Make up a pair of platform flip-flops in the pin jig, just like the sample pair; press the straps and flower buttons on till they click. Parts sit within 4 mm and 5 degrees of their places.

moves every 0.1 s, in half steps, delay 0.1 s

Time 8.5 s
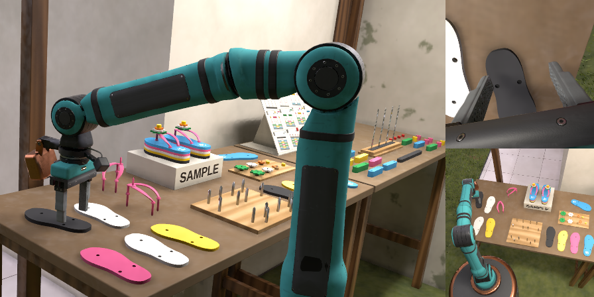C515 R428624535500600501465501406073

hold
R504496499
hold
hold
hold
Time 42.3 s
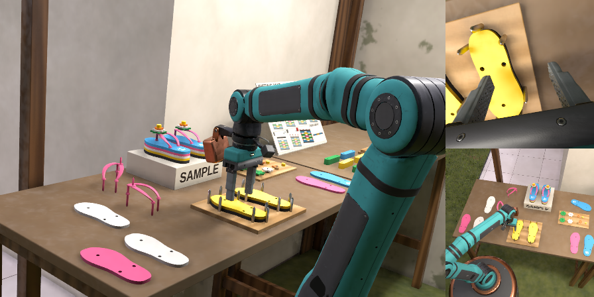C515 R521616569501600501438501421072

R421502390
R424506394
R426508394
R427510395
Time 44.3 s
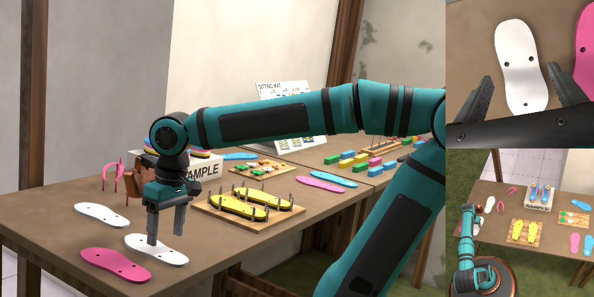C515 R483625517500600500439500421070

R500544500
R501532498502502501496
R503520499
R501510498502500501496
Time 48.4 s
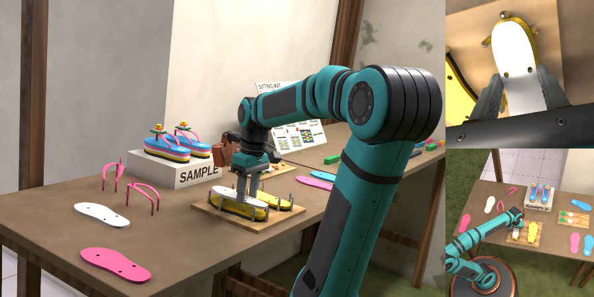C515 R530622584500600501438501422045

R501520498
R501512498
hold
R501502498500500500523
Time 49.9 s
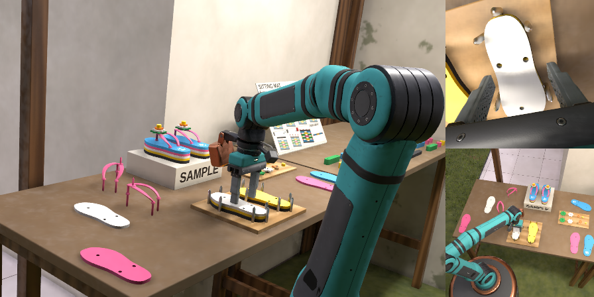C515 R526620583500600501437501422068

R381462463
R378470462499502502500
R374478461
R374482461
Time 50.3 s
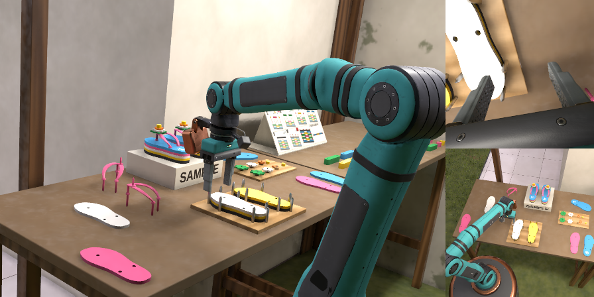C515 R507612578501600501437502422071

R374490461497502501500
R374494461497502501503
R374500461
R372504460499502502500
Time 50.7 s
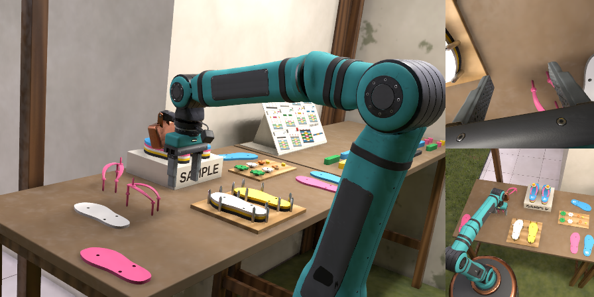C515 R485610571501600501436501423074

R374512461
R376520461499502502500
R381530463
R389540466499502502500
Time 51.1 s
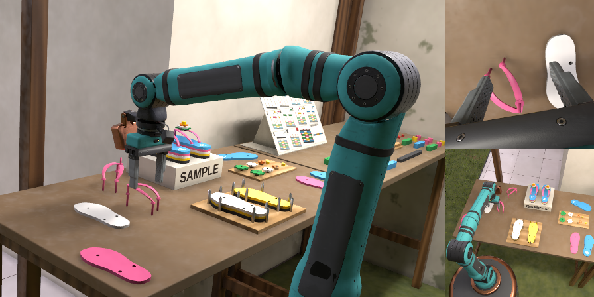C515 R463611564501600501435501424074

R414548473
R441550481
R472538490
R489526496
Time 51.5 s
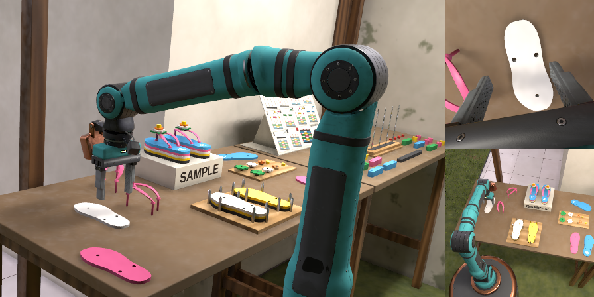C515 R446619559501600501435501424074

hold
hold
R503500499
hold
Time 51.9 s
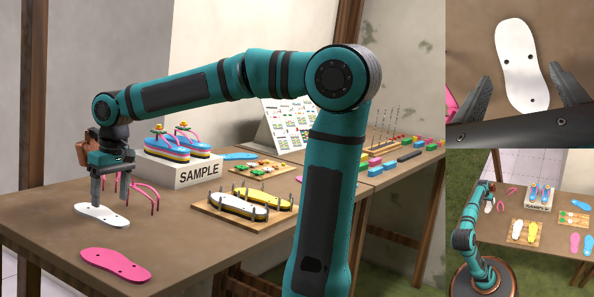C515 R444623559500600500435501424074

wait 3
R502498501
hold
hold
R502506501
R504518501500502500496
R504534501
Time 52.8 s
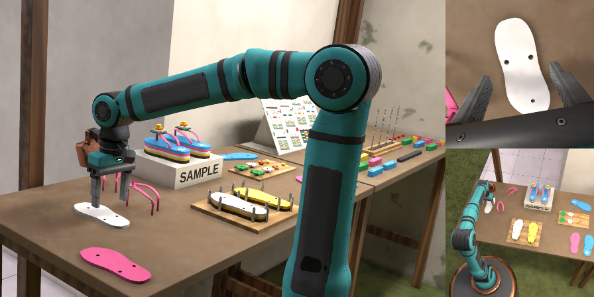C515 R444624559500600500435501424074

R502544501
R501542498499500502496
R503532499
R503518499499500502496
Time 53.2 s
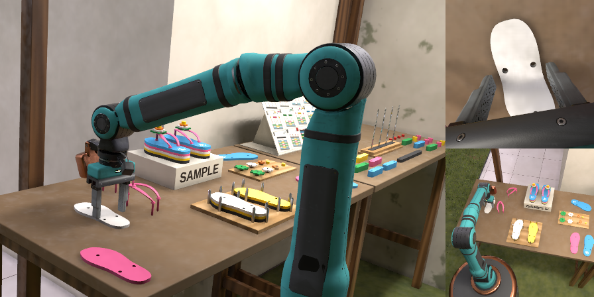C515 R444631559500600500434500425066

R503510499
R503504499500500500496
hold
R503498499500500500496
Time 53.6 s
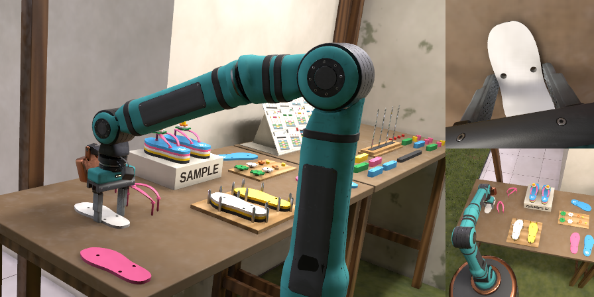C515 R445633559500600500434500425058

hold
R500498500500500500496
R500496500
R502484501500500500496
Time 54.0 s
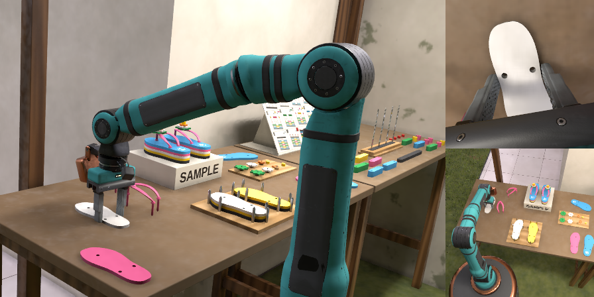C515 R445633559500600500434500425054

R503468499500500500496
R506438500
R511410504500500500496
R529390513500500500496
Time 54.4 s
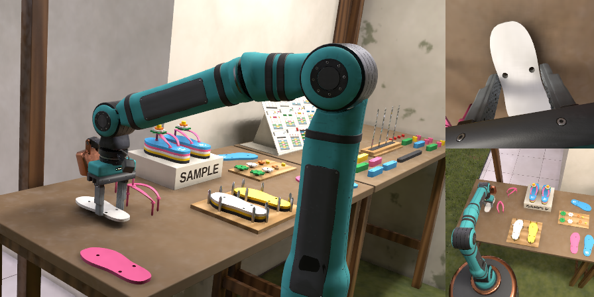C515 R445627559500600500434500425051

R549388522500500500506
R575402534500498500506
R593420542500498500506
R608442550501498498506
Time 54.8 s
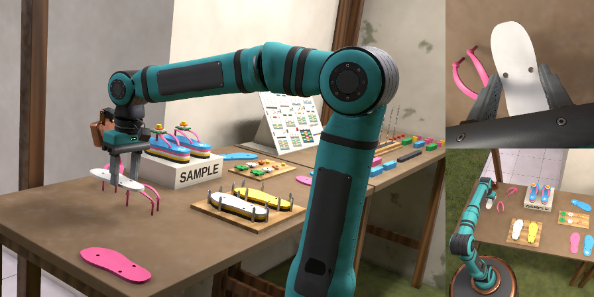C515 R454609563500600500435499424049

R615460552501498498506
R618478556503498499506
R622490557
R622500557501498498506
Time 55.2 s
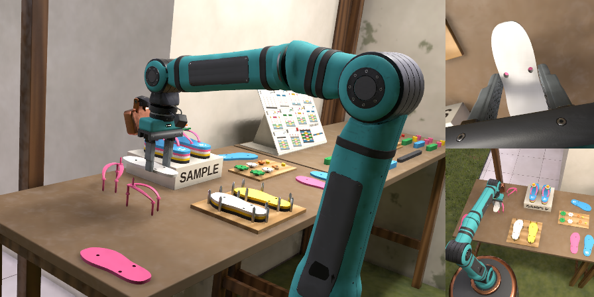C515 R473602573499600500436499424047

R622504557
R622512557501498498506
R623516555
R623520555
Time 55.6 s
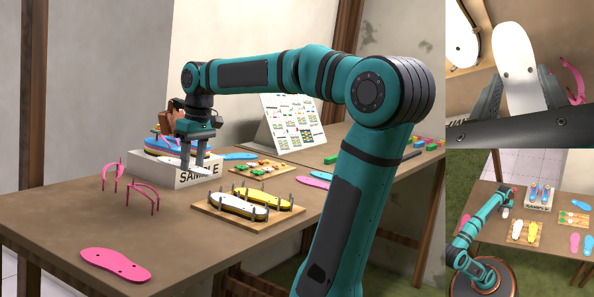C515 R494603583499600499436499423046

R620522556503498499506
R620528556
R620530556
R620532556501498498500
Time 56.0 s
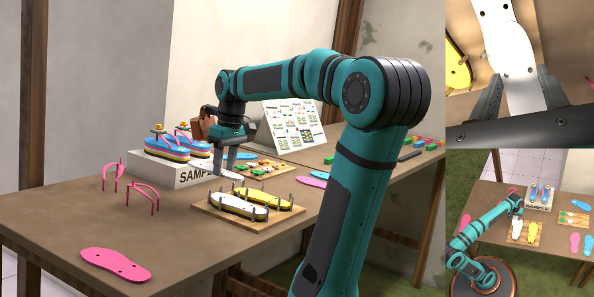C515 R518608594499600500437499422045

R618532556
R617534553
R611532551501498496500
R595528543
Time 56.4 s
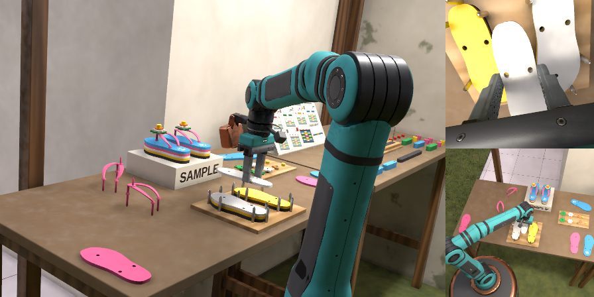C515 R538614603499600499438499422045

R575522534
R549514522
R531508513
hold
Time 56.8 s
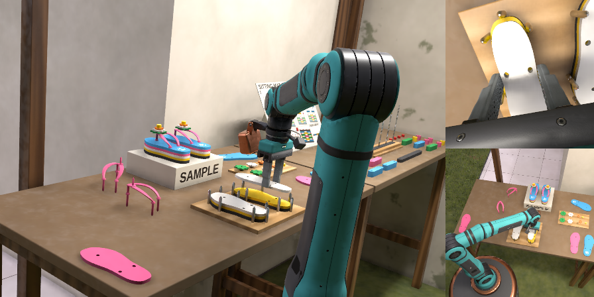C515 R548617608500600500438499422045

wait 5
R499498497
hold
hold
R499506497
R499514496
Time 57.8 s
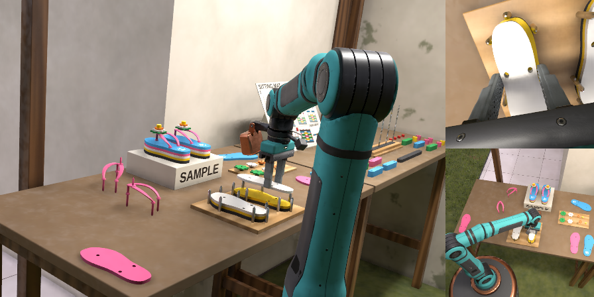C515 R549617609500600500438500421045

R499526496
R499532497
R499536497
R499532497
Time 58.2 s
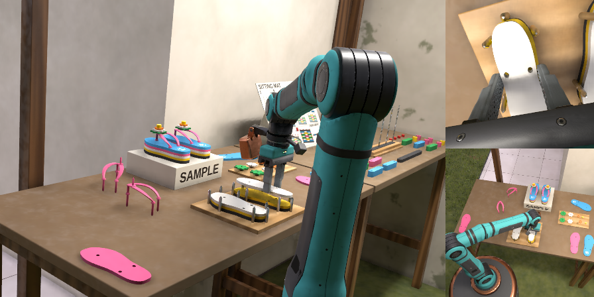C515 R549621608500600500438500421045

R501522498502500501500
R501512498
hold
R501500498500500500523
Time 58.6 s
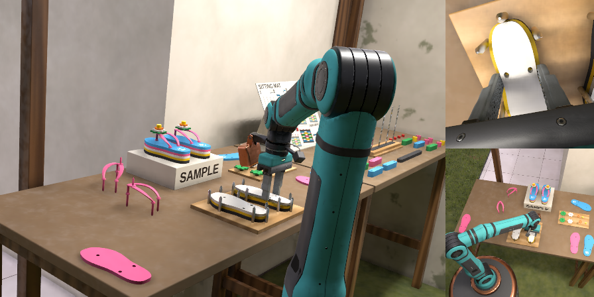C515 R549626608500600500438500421045

hold
hold
hold
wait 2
R501486498
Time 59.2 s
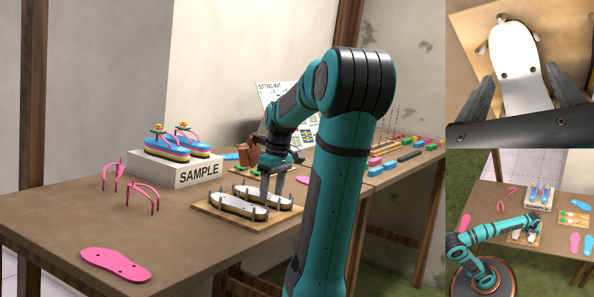C515 R549626608500600500438500421068

R504472501
R518454519
R537448543
R560454570500498500500
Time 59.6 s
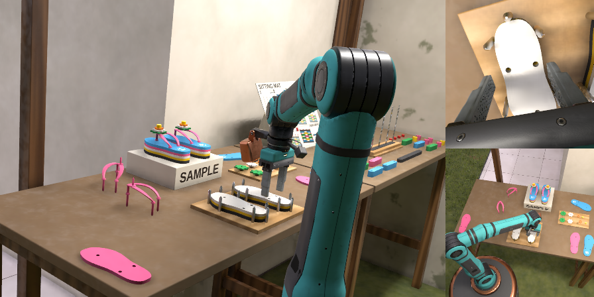C515 R550621610500600500438500421068

R575468587500498500503
R582482596
R585490599501498498504
R586496597
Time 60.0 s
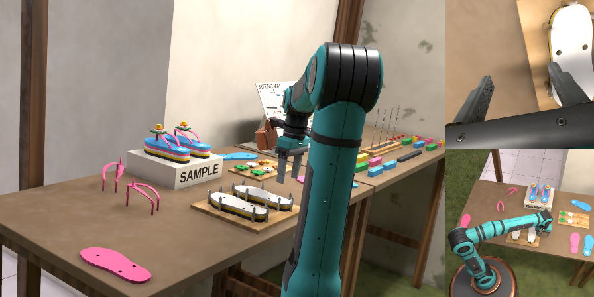C515 R565616628499600500439499421072

R586500597
R586504597
R584506598
R584510598500498500500
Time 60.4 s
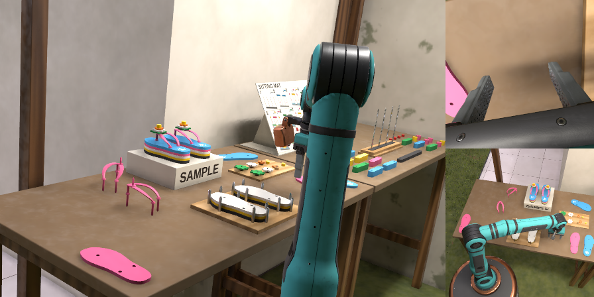C515 R578616643500600500439500420072

R582512596
R580516595
R578518590
R566520575
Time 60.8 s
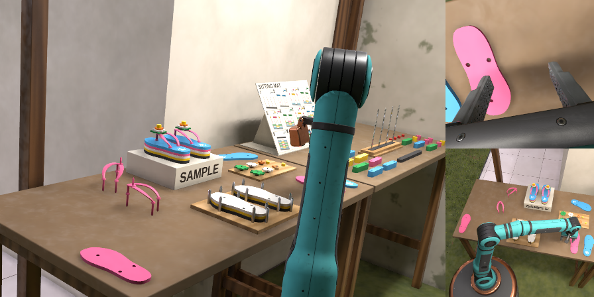C515 R593619661499600499440499420072

R552518557503498499500
R532514535
R518506521
R505504508
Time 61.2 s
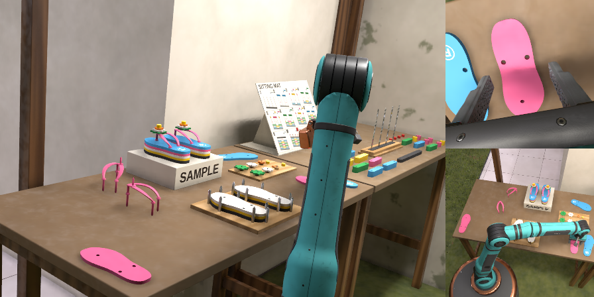C515 R602623671499600500441500419072

hold
hold
hold
hold
hold
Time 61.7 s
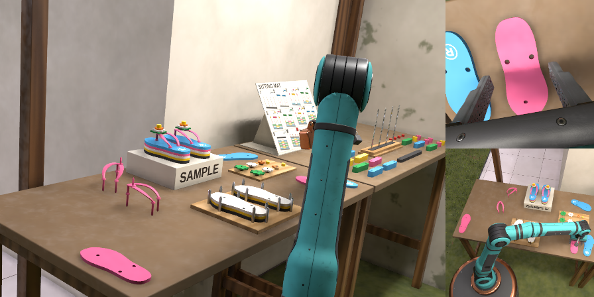C515 R602623672500600500441500419072

hold
R499496497
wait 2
R499504496
R499516496500502500500
R499534496
R499544497500502500496
R499542497
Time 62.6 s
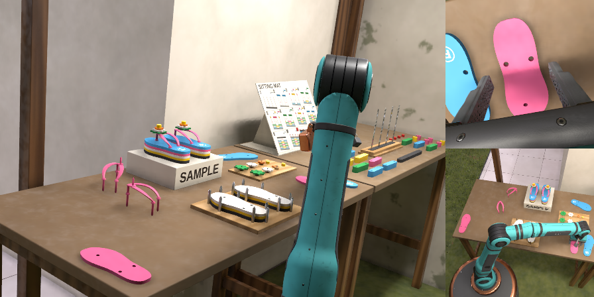C515 R602627671500600500440500420071

R499530497500500500496
R499518497
R501510498500500500496
hold
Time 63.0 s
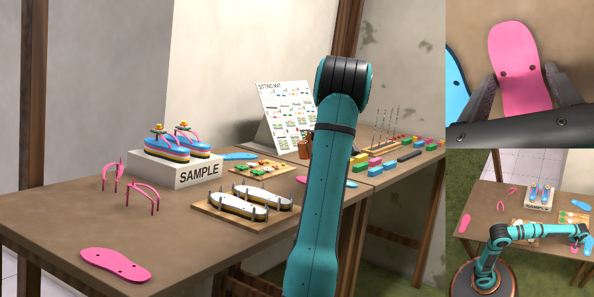C515 R602633671500600500440500420064

R501500498501500498496
hold
R499496497500500500496
hold
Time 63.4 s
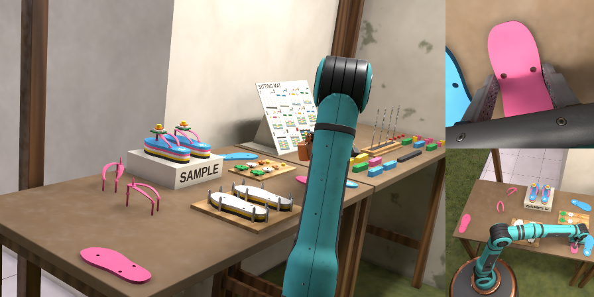C515 R602633671500600500440500420056

R499496497500500500496
R499494497
R498484495500500500496
R493468489
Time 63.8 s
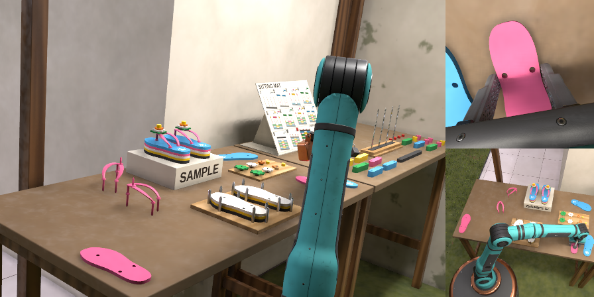C515 R601633671500600500440500420053

R477450468500500500496
R456440446500500500506
R434440419500500500506
R422448404500500500506
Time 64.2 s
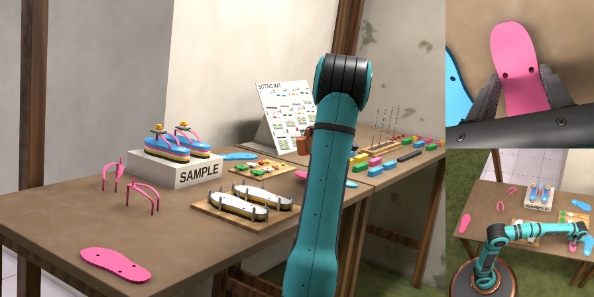C515 R598627667500600500440500420050

R416460397500502500506
R415466395500502500506
R413472394499502502506
R414474392499500502506
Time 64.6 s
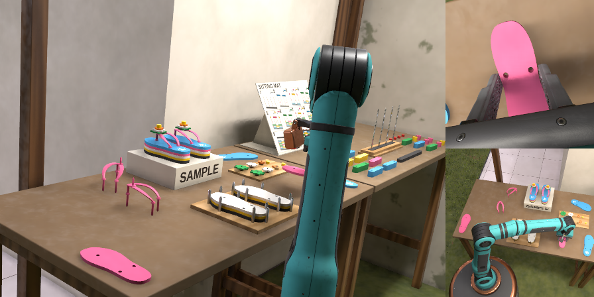C515 R584619650501600500439500420048

R412478391
R412482391499500502506
R412486391
R412488391499502502506
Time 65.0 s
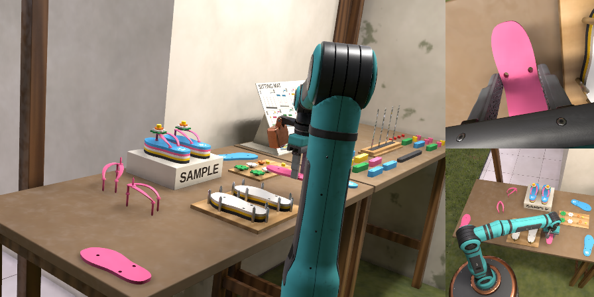C515 R569616632500600500439500420046

R412490391
R412494391
R412498391500500500506
R412500391
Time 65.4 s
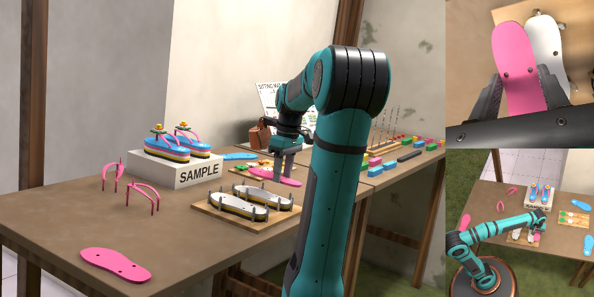C515 R554614613500600500439500421046

R411504393499500502500
R414506397
R428510412
R442510430
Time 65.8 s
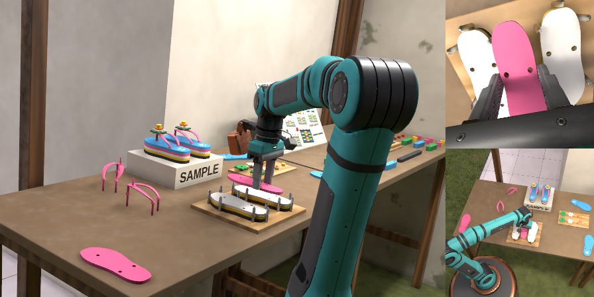C515 R538615594501600500439501421045

R463508455
R478504473
R490502486
hold
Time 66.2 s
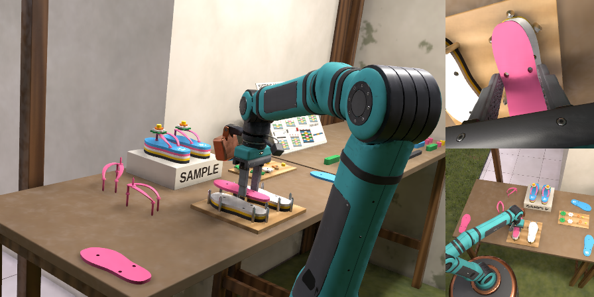C515 R530617585500600500439500421045

hold
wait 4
R502498501
hold
hold
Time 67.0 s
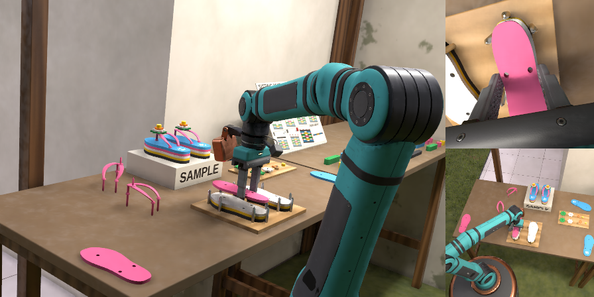C515 R530617584500600500439500421045

hold
R501504498500502500500
R501512498
R501522498
R501528498
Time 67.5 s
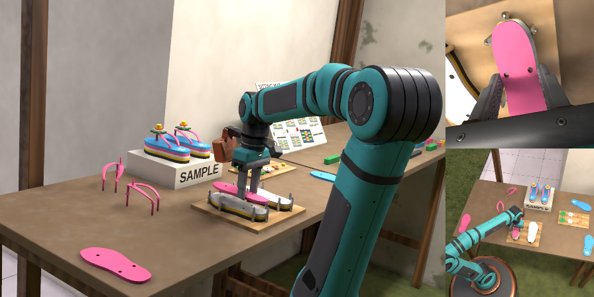C515 R530619584500600500438500422045

R501528498
R503524499
R503516499
R501510498
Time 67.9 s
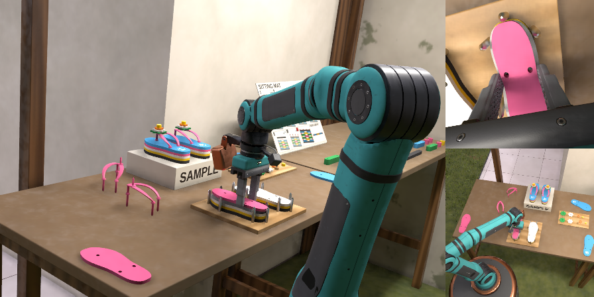C515 R530623584500600500438500421045

hold
R501500498500500500523
hold
hold
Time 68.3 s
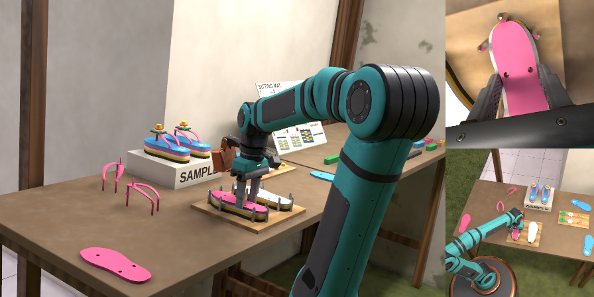C515 R530625584500600500438500421068

hold
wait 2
R501484498
R498470495
R482454474
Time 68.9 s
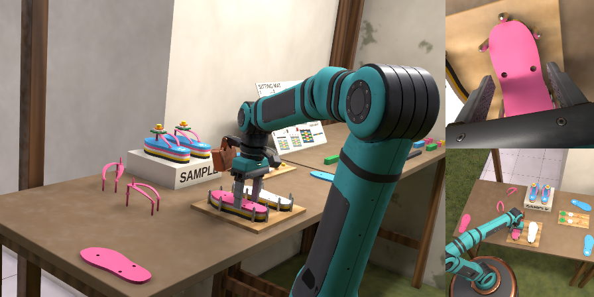C515 R530623584500600500438500422068

R462448446
R443454418
R432466401
R424480394
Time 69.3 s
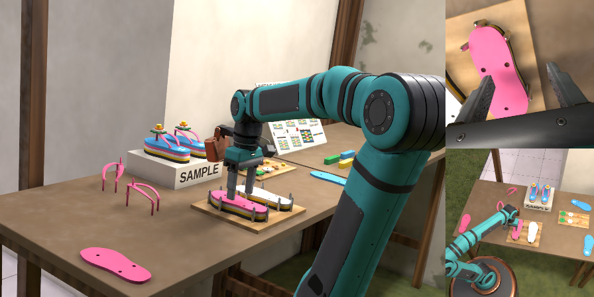C515 R523615575500600500438500421068

R421490390500500500503
R422496391
R424498392
R426500394
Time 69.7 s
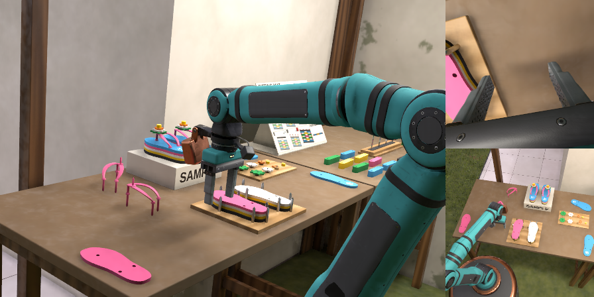C515 R509614556501600501438501421071

R424504394
R424506394
R424508394497500503503
R425510396
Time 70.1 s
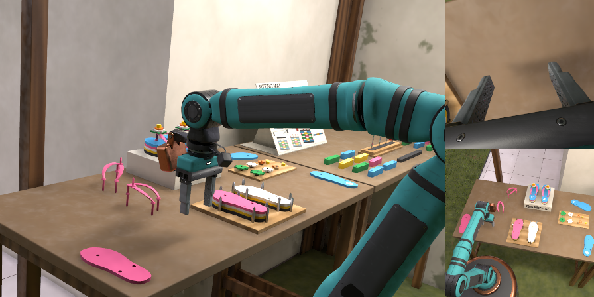C515 R496614538501600501438502421073

R425514396
R424516394
R422516391
R421518390
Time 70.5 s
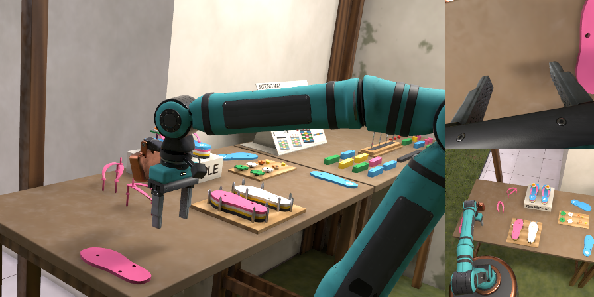C515 R483617519500600501438501421074

R422522393
R431524403
R444524420
R461520443
